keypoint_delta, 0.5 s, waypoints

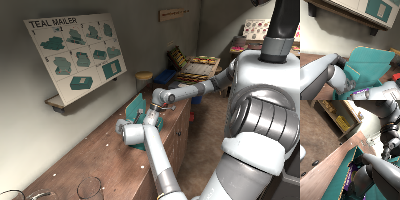R -25 610 696, -20 98 8, -41 -2 -91, 96, tips 16 -11 121, 29 104 124, 6 106 125, -18 105 121. L -111 508 653, 31 60 73, 92 -2 -38, 20, tips 17 -31 123, 25 -66 124, 6 -67 123, -14 -66 121. Base. Camera 626, -2 49 87, 100 4 0

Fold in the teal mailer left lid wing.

R498514500502498493511504514t503504501i500503498m500500500r500500500 L497500504496499501504499498t501498500i500501500m500501501r500500500 B500500500
